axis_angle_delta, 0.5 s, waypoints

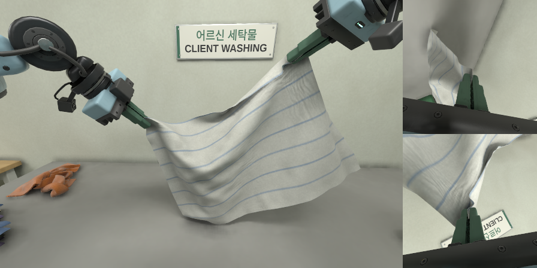R 637 -190 491, 76 45 -46, -37 89 25, 3. L 615 167 338, 55 -45 -70, 79 3 61, 2. Base. Head 3 17. Camera 246 4 424, 95 5 -30, 5 -100 0

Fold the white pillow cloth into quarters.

right position: 3.8 -1.6 -3.4; rotation: -0.78 -0.16 -0.61 16.9; gripper: 0.1
left position: 4.7 4.0 5.6; rotation: 0.55 -0.63 0.55 20.2; gripper: 0.0
base: 0.0 0.0 0.0
head: 0.0 0.1
